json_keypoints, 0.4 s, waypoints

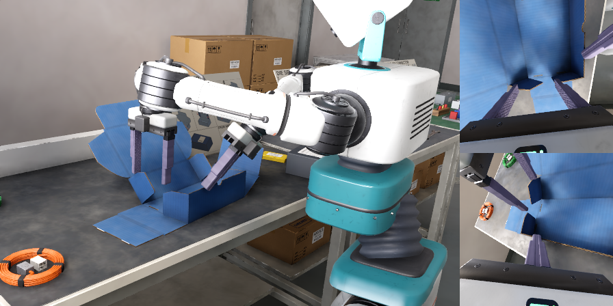R 390 126 892, 37 49 -79, 7 -86 -50, 0. L 530 186 900, 0 0 -100, -100 5 0, 98. Base. Camera -281 1076 1350, 52 -80 -30, -83 -56 7
{"right": {"points": [345.1, 67.5, 987.1, 388.9, 134.8, 897.3, 390.3, 117.5, 887.3]}, "left": {"points": [529.7, 185.3, 1020.2, 471.1, 188.2, 900.1, 588.8, 182.8, 900.3]}, "base": [0.0, 0.0, 0.000]}

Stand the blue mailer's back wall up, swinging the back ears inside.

{"right": {"points": [348.1, 69.4, 973.6, 389.3, 135.1, 881.5, 390.4, 117.5, 871.6]}, "left": {"points": [490.4, 189.5, 1010.3, 425.6, 192.2, 893.6, 542.3, 186.8, 887.4]}}
